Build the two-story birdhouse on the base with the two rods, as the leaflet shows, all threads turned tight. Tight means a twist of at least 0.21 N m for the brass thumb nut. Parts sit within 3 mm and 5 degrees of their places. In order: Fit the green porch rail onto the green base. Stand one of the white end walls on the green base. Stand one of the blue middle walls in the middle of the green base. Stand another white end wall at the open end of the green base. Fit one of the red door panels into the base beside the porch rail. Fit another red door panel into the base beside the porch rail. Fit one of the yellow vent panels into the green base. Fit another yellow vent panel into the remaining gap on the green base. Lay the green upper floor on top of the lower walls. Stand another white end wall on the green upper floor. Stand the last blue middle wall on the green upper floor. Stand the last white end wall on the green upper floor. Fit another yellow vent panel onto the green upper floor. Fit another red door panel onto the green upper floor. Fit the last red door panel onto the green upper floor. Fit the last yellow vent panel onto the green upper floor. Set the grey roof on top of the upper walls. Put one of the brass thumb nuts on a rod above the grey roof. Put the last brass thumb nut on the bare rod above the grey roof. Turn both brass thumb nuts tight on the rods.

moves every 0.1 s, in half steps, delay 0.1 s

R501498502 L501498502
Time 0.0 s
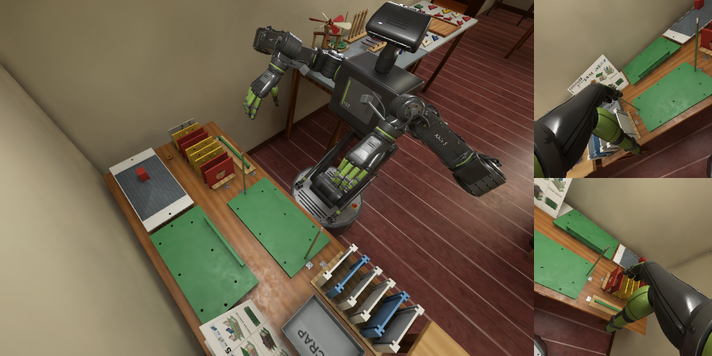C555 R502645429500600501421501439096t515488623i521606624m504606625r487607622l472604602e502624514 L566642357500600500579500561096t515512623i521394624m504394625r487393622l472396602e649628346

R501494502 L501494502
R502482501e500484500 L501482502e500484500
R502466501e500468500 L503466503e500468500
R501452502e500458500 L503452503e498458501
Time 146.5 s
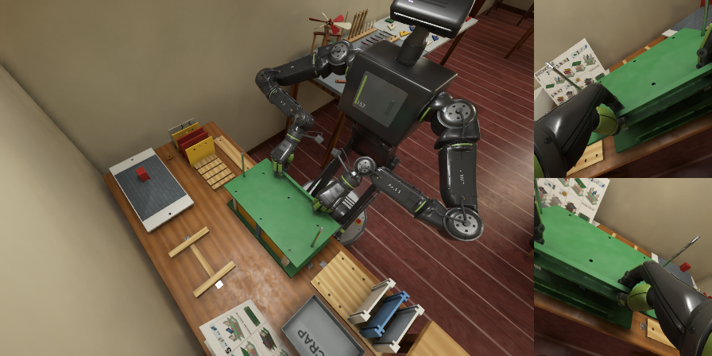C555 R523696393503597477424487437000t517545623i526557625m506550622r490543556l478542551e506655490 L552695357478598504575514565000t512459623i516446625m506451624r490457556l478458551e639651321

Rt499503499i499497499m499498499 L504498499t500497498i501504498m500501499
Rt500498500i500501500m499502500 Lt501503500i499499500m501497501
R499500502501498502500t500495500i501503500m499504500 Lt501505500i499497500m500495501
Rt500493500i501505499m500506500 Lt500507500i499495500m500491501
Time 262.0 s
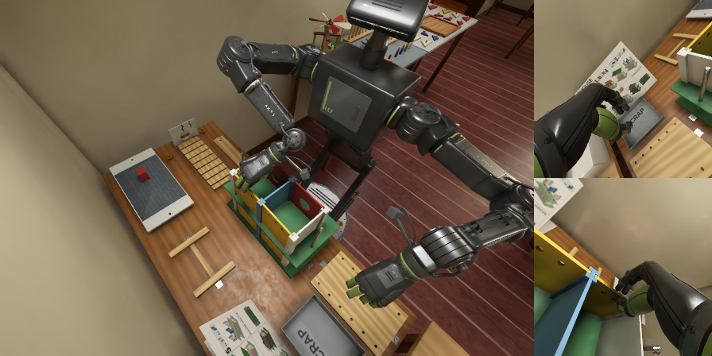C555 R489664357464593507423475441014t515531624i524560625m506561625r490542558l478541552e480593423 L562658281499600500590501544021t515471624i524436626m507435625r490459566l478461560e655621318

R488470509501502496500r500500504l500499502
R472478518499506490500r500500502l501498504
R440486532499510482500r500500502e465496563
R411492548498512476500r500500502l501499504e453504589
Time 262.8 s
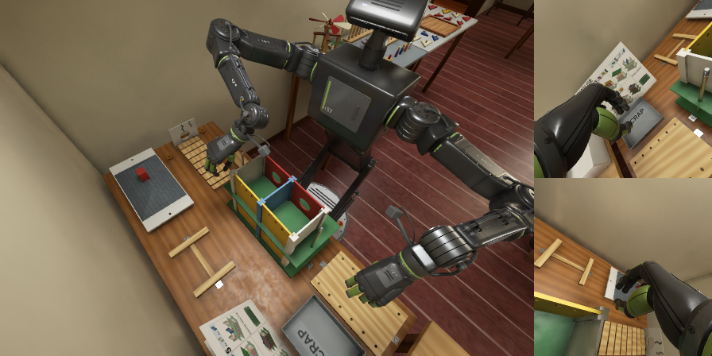C555 R466660369484598507414489450017t515531624i524562625m506563625r490541565l478539559e468593448 L562657281499600500590501543021t515471624i524436626m507435625r490459566l478461560e655621318

R473504513498502494500
R487502507
R497498505
R499498504
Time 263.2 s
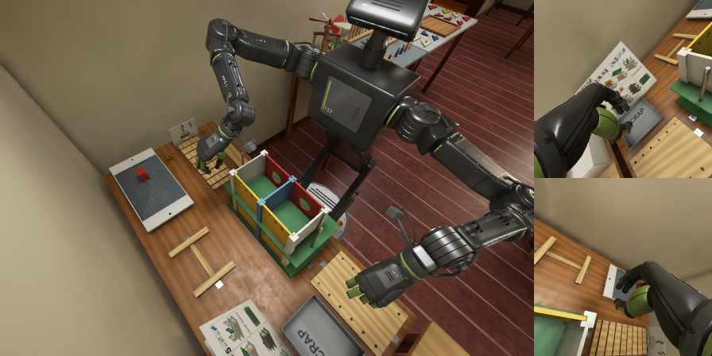C555 R459661372490599506412494452017t515531624i524562625m506563625r490540566l478539559e466595455 L562658281499600500590501544021t515471624i524436626m507435625r490459566l478461560e655621318

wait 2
B499498504
B497492517
B495484535
B493477551
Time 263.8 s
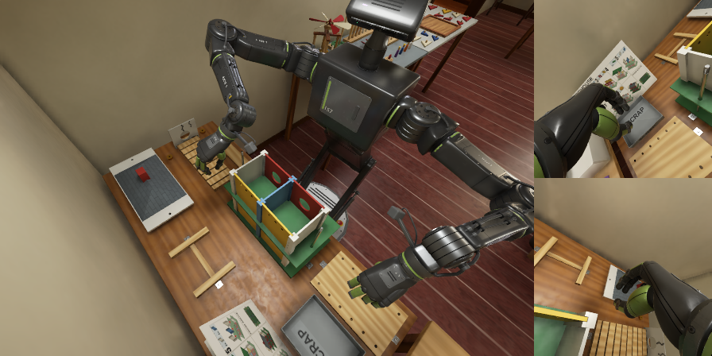C555 R460661370489599506413494450017t515531624i524562625m506563625r490540566l478539559e465595454 L565658281499600501589500545021t515471624i524436626m507435625r490459566l478461560e656621321

B492473560
B491471563
B491472560
B493476551
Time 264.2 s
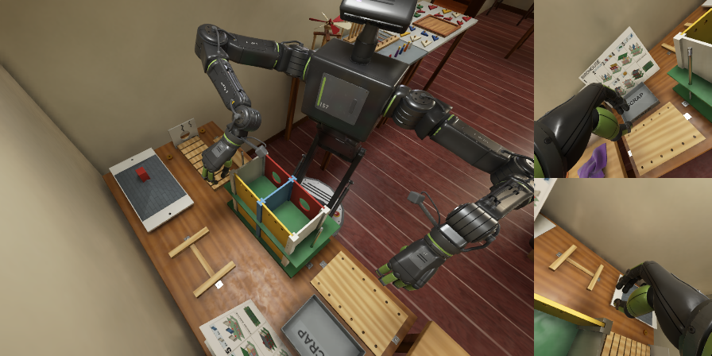C555 R466661362489599504422493438017t515531624i524562625m506563625r490540566l478539559e457595443 L583657289499600500582501558021t515471624i524436626m507435625r490459566l478461560e669621345

B495483538
B497492520
hold
hold
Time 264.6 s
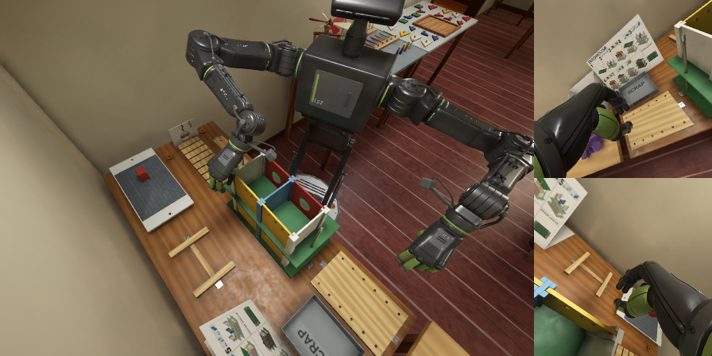C555 R472661355488599503431494428017t515531624i524562625m506563625r490540566l478539559e454595435 L598657299499600500572501569021t515471624i524436626m507435625r490459566l478461560e675621362

hold
hold
hold
hold
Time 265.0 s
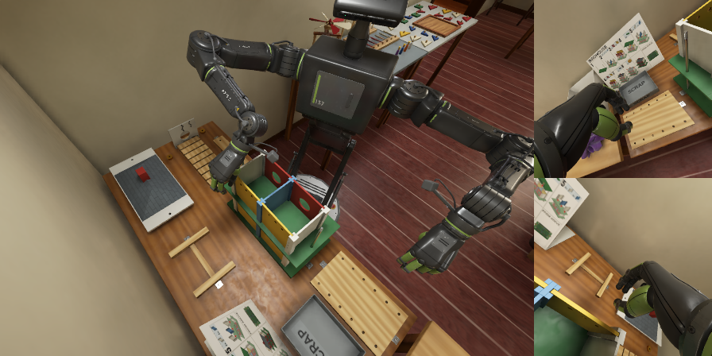C555 R473661354488599503431494428017t515531624i524562625m506563625r490540566l478539559e454595435 L599658298499600500573501569021t515471624i524436626m507435625r490459566l478461560e675621362

hold
hold
R497500503t500499500i499502500m500501500 L499498502
R484504508t500487500i499514500m500513500 L487492507498506501500
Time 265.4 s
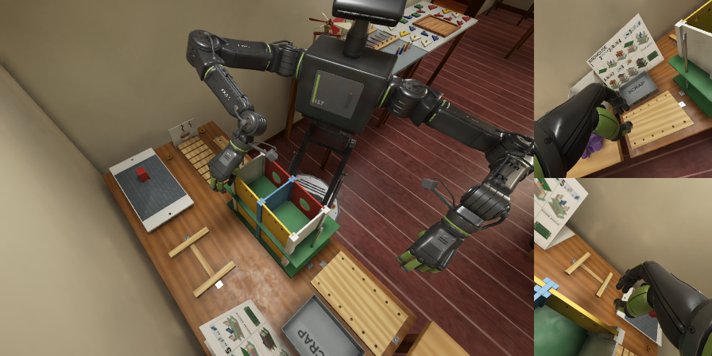C555 R472661354488599503431494428017t515531624i524562625m506563625r490540566l478539559e454595435 L599658299499600500573501569021t515471624i524436626m507435625r490459566l478461560e675621362

R463510516499502498500t500486500i500515500m500514500 L471484516494514500500
R429520529499504496500i500511500 L445474527489528499500
R401528539499506496500e469524562 L425466536487540499500
R386534545499506496500e469524572 L412460544486546502500
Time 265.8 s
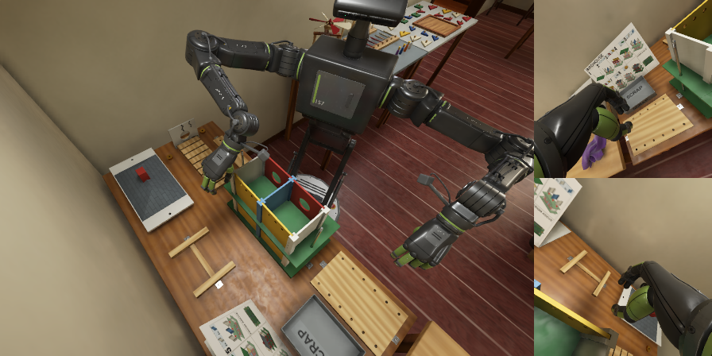C555 R467662356489599503430494429041t515519624i524575625m506575625r490540566l478539559e450598441 L595656300499600497578503563021t515471624i524436626m507435625r490459566l478461560e673621360

R382534546498504494500 L406456545485550504500
R384534547 L406456543483552507500
R383534549499502496500 L408458543485552506500
R383534549499502496500e490526554 L419460538487546507500
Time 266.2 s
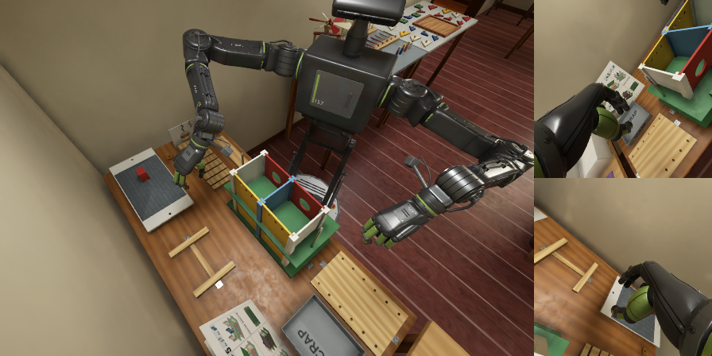C555 R439671367493600503428497431045t515517624i524577625m506577625r490540566l478539559e444605457 L572646310494599486596510526021t515471624i524436626m507435625r490459566l478461560e665621353

R383534549497502497500e493520545 L431466530490540509500e455494470
R385534549495502497500 L448474524494530508500
R388536552495504497500 L463482518495522505500
R393538557497504497500 L482490511497512503500
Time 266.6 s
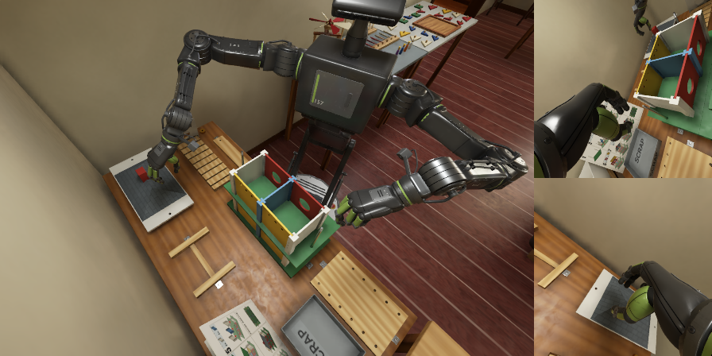C555 R413679377497600501427498432045t515517624i524577625m506577625r490540566l478539559e443610468 L556639316484597481599516495021t515471624i524436626m507435625r490459566l478461560e655620347

R394538561498504499500 L493494506
R398536560498504499500e501518502
R406536558e500518492
R422530548498502501500
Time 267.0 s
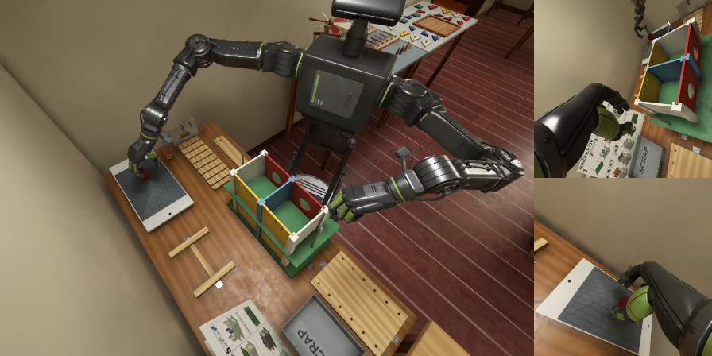C555 R393687388499600500425499434045t515517624i524577625m506577625r490540566l478539559e442616472 L553638318482596481598517490021t515471624i524436626m507435625r490459566l478461560e652620345

R440524539
R463518524 L504500501500502500500
R481510515
R493504506 L504498501500500500500
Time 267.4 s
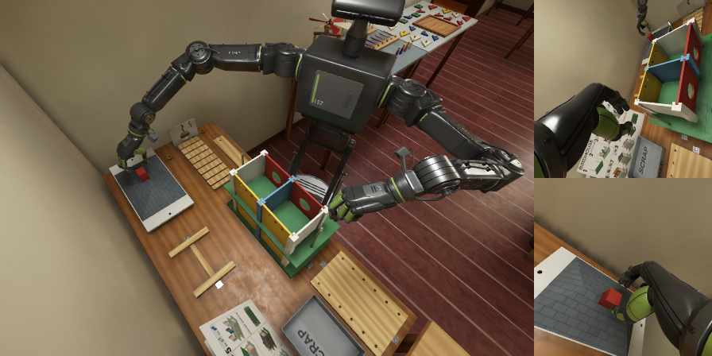C555 R376694398500600499424499435045t515517624i524577625m506577625r490540566l478539559e442621469 L553638318482596481598517490021t515471624i524436626m507435625r490459566l478461560e652620345

hold
hold
R504498501
hold
hold
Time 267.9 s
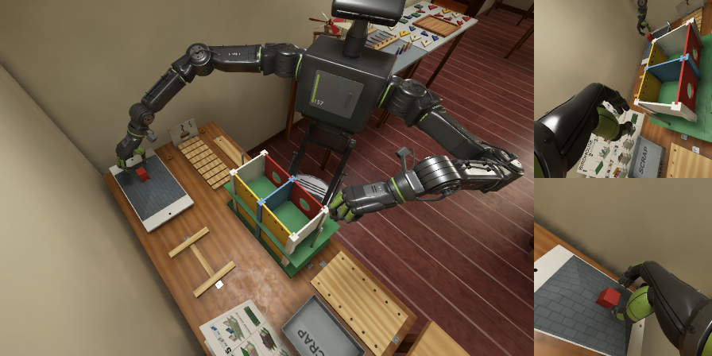C555 R375696399500600499424499435045t515517624i524577625m506577625r490540566l478539559e442622469 L553638318482596481598517489021t515471624i524436626m507435625r490459566l478461560e652620345

hold
hold
R504496501 L504500501
R506496500 L506500498
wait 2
L504498501
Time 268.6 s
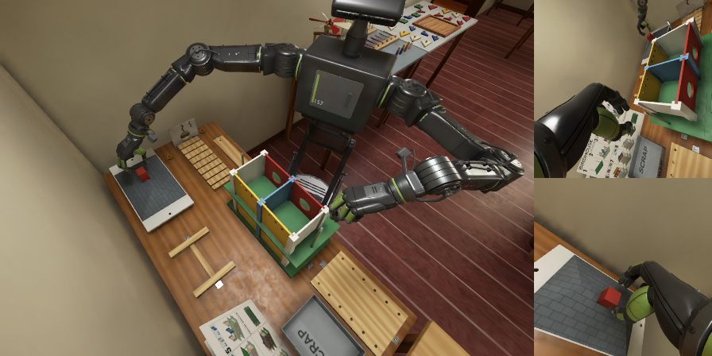C555 R375696399500600499424499435045t515517624i524577625m506577625r490540566l478539559e442621469 L553638317482596481598517489021t515471624i524436626m507435625r490459566l478461560e653620345

hold
R502500499
R504510499500502500500
R506522498
R504534499
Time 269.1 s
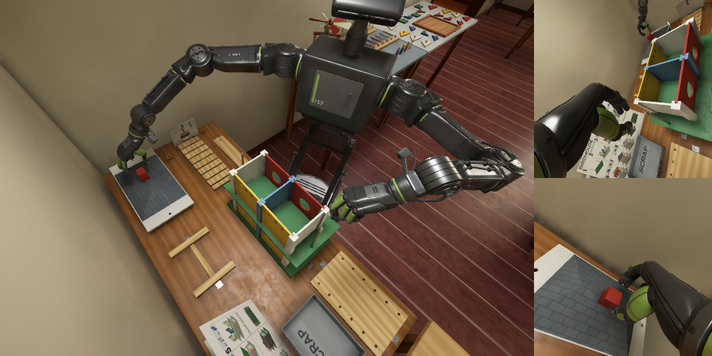C555 R375698399500600499424499436045t515517624i524577625m506577625r490540566l478539559e442622468 L554638317482596481598517489021t515471624i524436626m507435625r490459566l478461560e653620346

R502540499499500502500
R502536499
R504528499
R502514501
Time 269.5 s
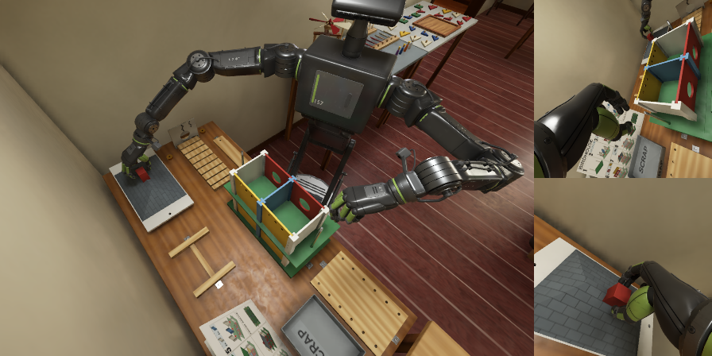C555 R375707398499600498424498435045t515517624i524577625m506577625r490540566l478539559e442626466 L553638317482596481598517489021t515471624i524436626m507435625r490459566l478461560e653620346

R503504503
R502498501
hold
hold
Rt500505500i500497500m500496500
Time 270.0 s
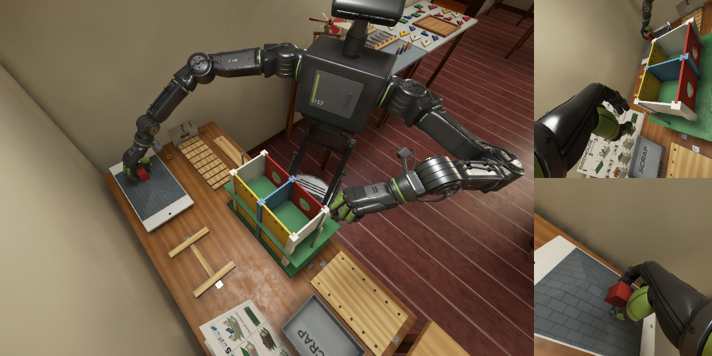C555 R375708398499600498424498436045t515517624i524577625m506577625r490540566l478539559e443628465 L553638317482596481598517489021t515471624i524436626m507435625r490459566l478461560e653620346

Rt500506500i500495500m500495500
Rm500495500
Rt500504500i500495500m500495500
Rt500503500i500495500m500495500
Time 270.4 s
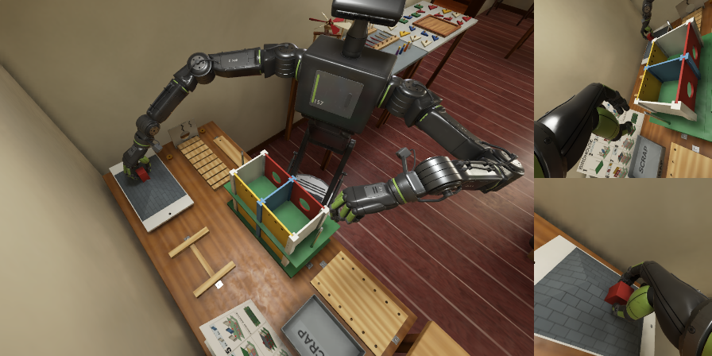C555 R375708398499600498424498436035t515522624i524572625m506572625r490540566l478539559e443628465 L553638317482596481598517489021t515471624i524436626m507435625r490459566l478461560e653620346

Rt500503500m500495500
Rt500504500i500495500m500500499
Rt500499500i500499500m500499499
Rt501507498i500497499m500495498r500500499
Rt501515496i499493498m500490498r500500497l501501498
Rt502522494i499488497m499488496
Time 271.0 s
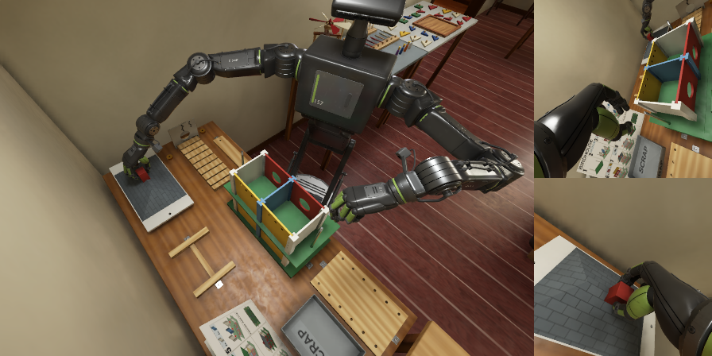C555 R375708398499600498424498436030t515524624i524569626m506570625r490540566l478539559e443628465 L553638317482596481598517489021t515471624i524436626m507435625r490459566l478461560e653620346

Rm499488496r500500497l501501497
Rt502521494m499488496r500500497
Ri498489497l500500498
Rr500500497l500500498
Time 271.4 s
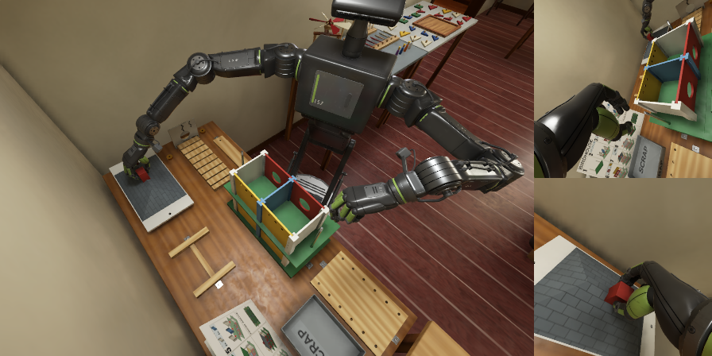C555 R375708398499600498424498435027t515526624i524568625m506568625r490540562l479540556e443628465 L553638317482596481598517489021t515471624i524436626m507435625r490459566l478461560e653620346

Rl500500498
R504484501r500501497l500501498
R505468503
R508452498r500501498l500501498
R515442494e497464513 L505498503
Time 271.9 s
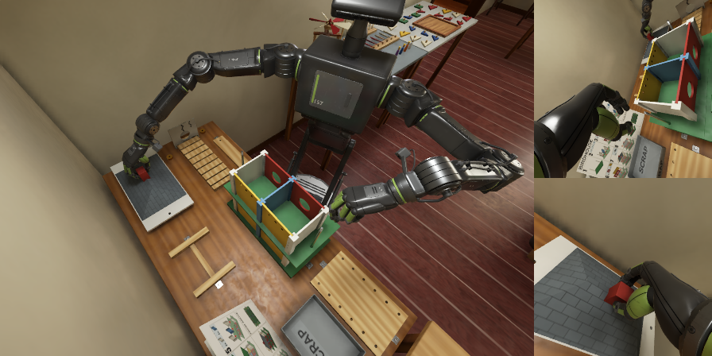C555 R375706399499600498424498435027t515526624i523568625m506568625r490541558l478541553e442626466 L553638317482596481598516489021t515471624i524436626m507435625r490459566l478461560e653620346

R535432485
R554420477500500500500r500501499l500501499
R567414472e500472533
R570410469
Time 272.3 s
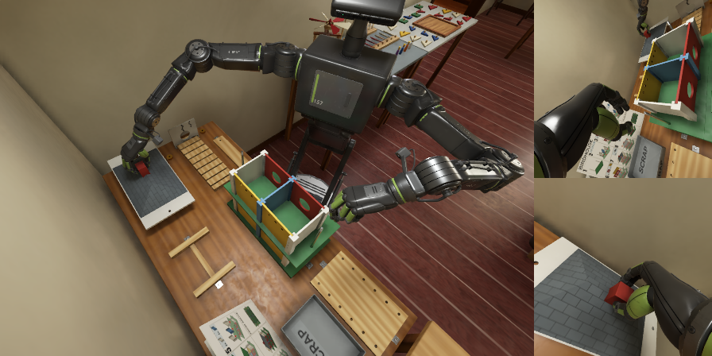C555 R381693396499600498424498436027t515526624i523568625m506567625r490541557l478542552e442618472 L553638317482596481598517489021t515471624i524436626m507435625r490459566l478461560e653620346

R572408467t501522493r499501499
R573408464
R574410466
R576412466
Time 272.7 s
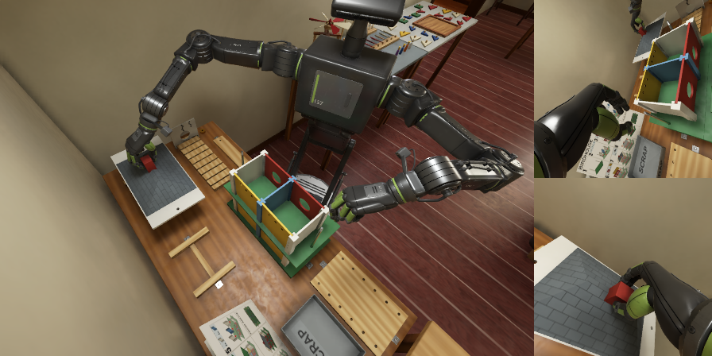C555 R396675389498600498423498436027t515526624i523568625m506567625r490542556l478542551e443613477 L553638318482596481598517489021t515471624i524436626m507435625r490459566l478461560e653620346

R577414463e502470485
R577414463e503462472
R579416463
R581422462
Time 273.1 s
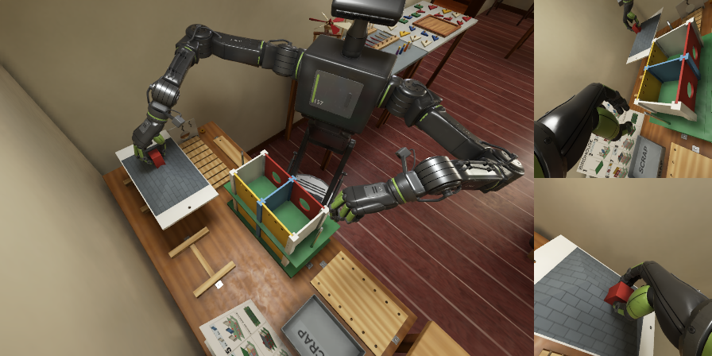C555 R412657381498600498423498436027t515526624i523568625m506568625r490542556l478542551e443607475 L553638317482596481598517489021t515471624i524436626m507435625r490459566l478461560e653620346

R584426459499498498500
R586434459
R592444457e513458449
R599454459e518456444
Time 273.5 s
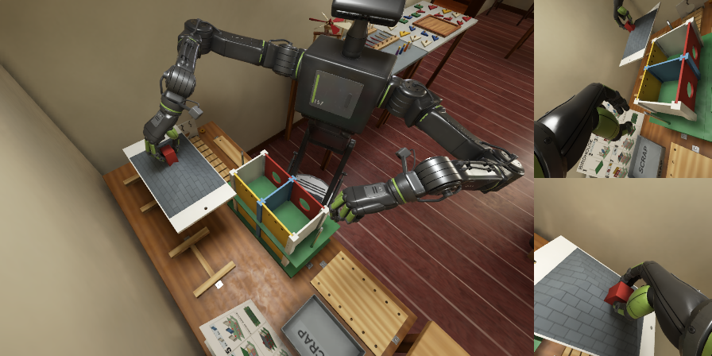C555 R427644373499600498424498435027t515526624i523568625m506568625r490542556l478542551e445600467 L553638317482596481598517489021t515471624i524436626m507435625r490459566l478461560e653620346

R602462463e520462441
R607470466e522466441
R608474471e526464441
R609478475e531466438
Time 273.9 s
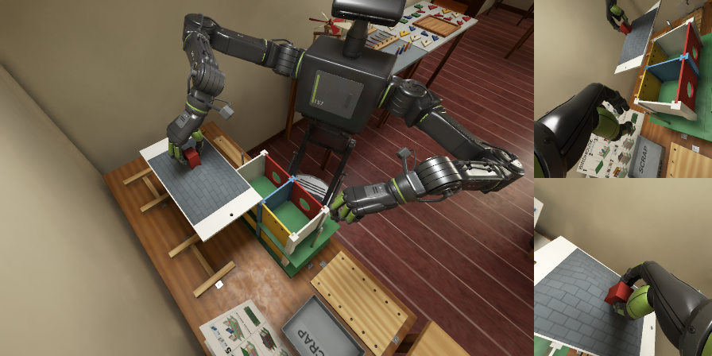C555 R452635363499600498424498435027t515526624i523568625m506568625r490542556l478542551e449591455 L554638317482596481598517489021t515471624i524436626m507435625r490459566l478461560e653620346

R612478479500500500500e535466437
R611478483e539466438
R612478487e544468439
R613480491e550468439
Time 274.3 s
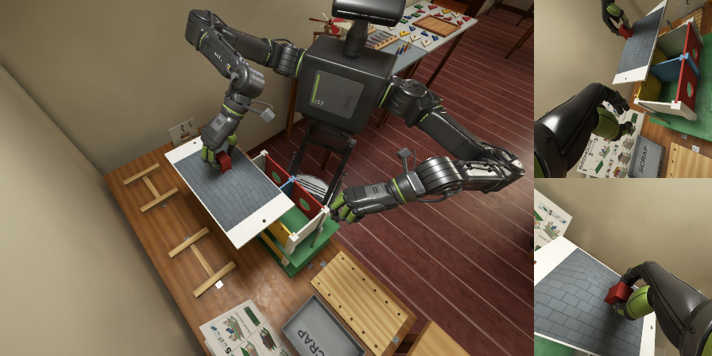C555 R476632357499600498424498435027t515526624i523568625m506568625r490542556l478542551e456584442 L554638317482596481598517489021t515471624i524436626m507435625r490459566l478461560e653620346

R612480495e555470440
R609480496e560468445
R595484498e561466455
R579488500e553472465
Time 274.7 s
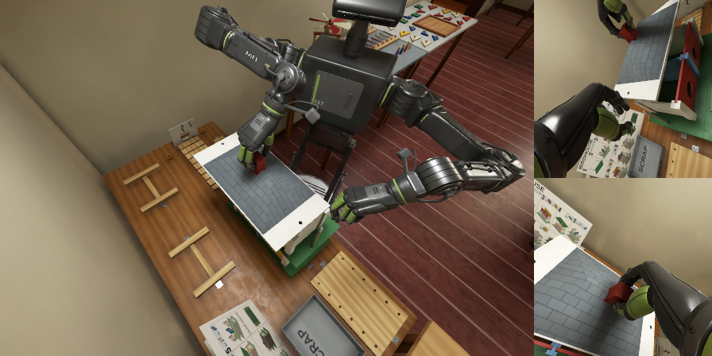C555 R500629355498600498424498435027t515526624i523568625m506568625r490542556l478542551e467577430 L554638317482596481598517489021t515471624i524436626m507435625r490459566l478461560e653620346

R552492503
R530496504
R514498505
R505502503
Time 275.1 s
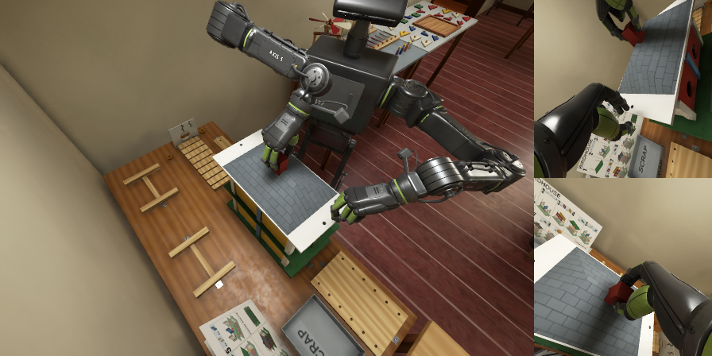C555 R513628355498600498424498436027t515526624i523568625m506568626r490542556l478542551e475572424 L554638317481596481598517489021t515471624i524436626m507435625r490459566l478461560e653620346

R501504504t500521493m500489496r500501500
R501504504500502500500
R499502504
R499502502500500500500
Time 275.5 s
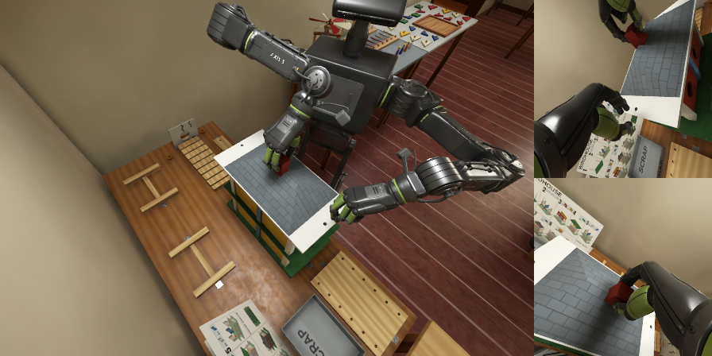C555 R514630355499600498424498436027t515526624i523568625m506568626r490543556l478542551e476573423 L554638317482596481598517489021t515471624i524436626m507435625r490459566l478461560e653620346

R499502502
hold
R499496504
hold
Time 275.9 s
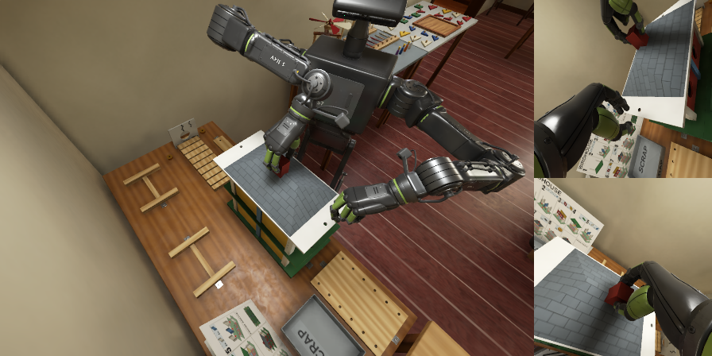C555 R514631354499600499423498436027t514526624i523567625m506568626r490543556l478542551e476574423 L554638317481596481598517489021t515471624i524436626m507435625r490459566l478461560e653620346

hold
hold
hold
R497494505t502521494
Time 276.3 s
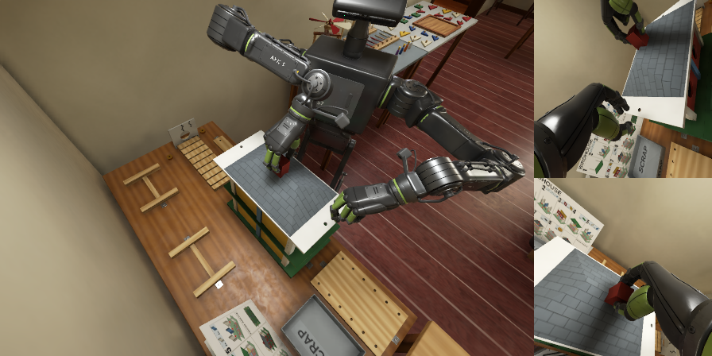C555 R514631355499600498423498436027t514526624i523567625m506568626r490543556l478542551e476574423 L554638317481596481598517489021t515471624i524436626m507435625r490459566l478461560e653620346

R495494505
R495496505
hold
hold
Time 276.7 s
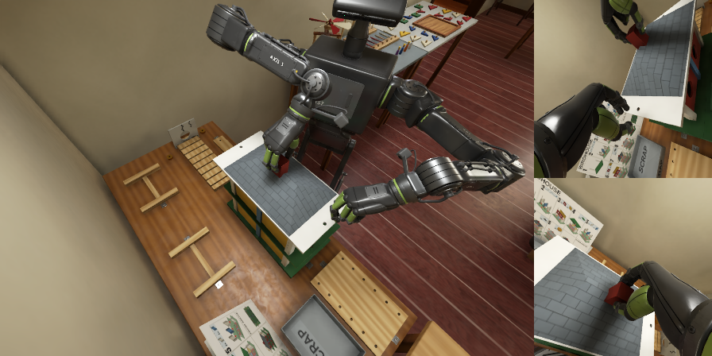C555 R513631355499600498423498436027t514526624i523567625m506568626r490543556l478542551e475574423 L554638317481596481598517489021t515471624i524436626m507435625r490459566l478461560e653620346

hold
R499496504
R499498504
R497500505500502500500
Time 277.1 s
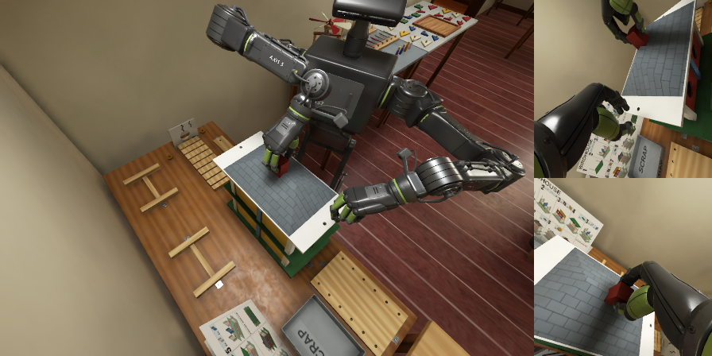C555 R513631355499600498423498436027t514526624i523567625m506568626r490543556l478542551e475574423 L554638317481596481598517489021t515471624i524436626m507435625r490459566l478461560e653620346

R497500505t503522493
R499500504
R499500502502500499500
hold
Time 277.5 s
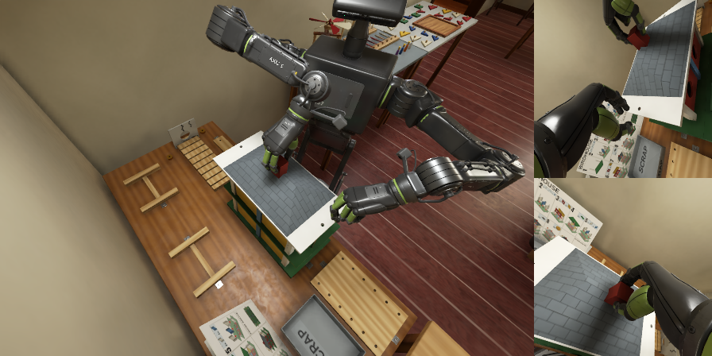C555 R513633355499600499423498437027t515526624i523567625m506568626r490543556l478542551e475574423 L554638317481596481598517489021t515471624i524436626m507435625r490459566l478461560e653620346

R499498504
hold
hold
hold
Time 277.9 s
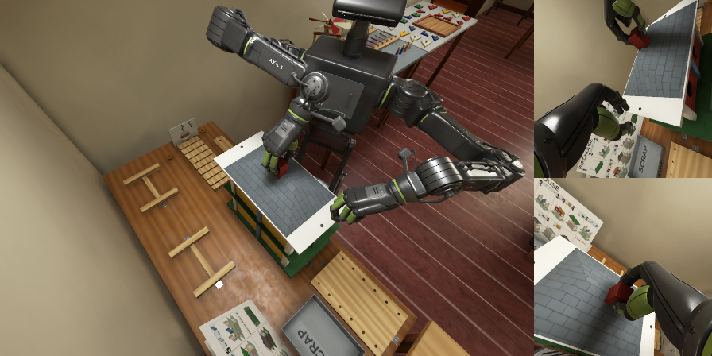C555 R513633355499600500423499436027t515526624i523567625m506568626r490543556l478542551e475575423 L554638317481596481598517489021t515471624i524436626m507435625r490459566l478461560e653620346

hold
hold
R499496502
R499498502498502499500
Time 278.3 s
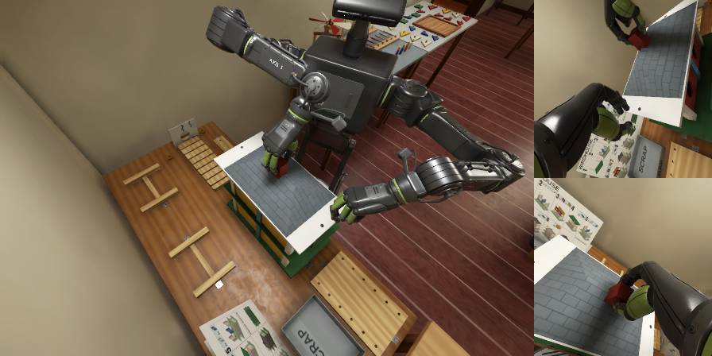C555 R513633355499600500423499437027t515526624i523567625m506568626r490543556l478542551e475575423 L554638317481596481598517489021t515471624i524436626m507435625r490459566l478461560e653620346

R501502502
R501502504
R499502504
R499502504
